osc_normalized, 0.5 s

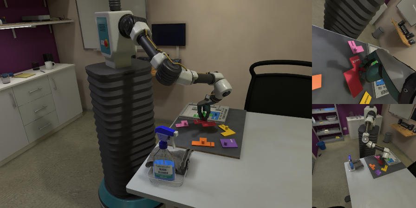R 255 -443 83, 0 0 -100, -9 100 0, 7, tips 15 33 124, 24 55 126, 6 55 125, -9 40 60, -21 39 54. Base. Camera -603 -1260 664, 51 77 -38, 82 -57 -5

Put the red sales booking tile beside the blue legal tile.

[0.628, 0.382, 0.029, 0.004, 0.010, -0.231, 1.00, 0.000, 0.006, -0.006, -0.005, -0.008, -0.001, -0.005, -0.013, 0.002, -0.003, 0.011, -0.015, -0.007, 0.007, -0.010, 0.000, 0.000, 0.000]
